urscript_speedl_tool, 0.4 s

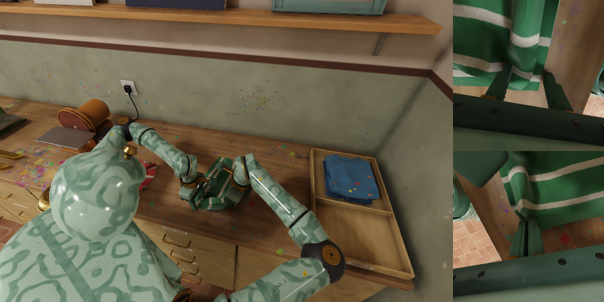R 10 663 442, -22 97 10, 41 0 91, 3. L -121 723 480, 11 99 -1, -41 4 -91, 50. Base. Camera 738, -1 68 73, 100 1 0

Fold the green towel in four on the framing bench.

speedl(in_tool([0.000, 0.000, 0.000, 0.00, 0.00, 0.00]), a=5) # right
rq_move(253) # right
speedl(in_tool([0.000, -0.012, 0.000, 0.00, 0.00, 0.00]), a=5) # left
rq_move(170) # left
set_base([0.000, 0.000, 0.000])
